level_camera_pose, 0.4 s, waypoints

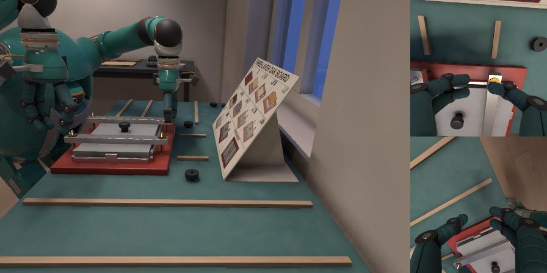R -296 195 530, 0 100 -1, -92 0 39, 36, tips 0 -27 145, 12 26 147, -12 26 147. L -93 253 764, 1 100 0, 4 0 -100, 26, tips 0 22 130, 12 -21 131, -12 -21 131. Base. Camera 1178, 1 36 93, 100 -4 0
R426549383500600499408500539036t500500500i500500500m500500500 L477563441501600500504500400026t500500500i500500500m500500500 B500500500

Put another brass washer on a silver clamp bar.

Rt500501500m500499500 L493568479500600500504500400026t500501500m500499500
